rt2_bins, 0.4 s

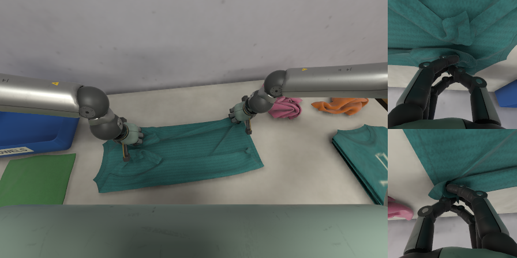R 565 -204 48, 41 6 -91, -13 99 1, 0, tips 0 0 142, 23 -1 143, 0 16 149, -23 -4 142. L 437 245 74, 35 5 -93, -13 99 0, 0, tips 0 0 142, 23 3 143, 0 -13 148, -23 7 141. Base. Head 0 58. Camera 124 0 649, 53 0 -85, 0 -100 0

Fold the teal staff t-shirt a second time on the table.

0 121 127 123 130 118 128 255 128 128 128 128 128 128 128 128 128 128 128 128 113 126 115 130 120 128 255 128 128 128 128 128 128 128 128 128 128 128 128 128 128 128 128 128
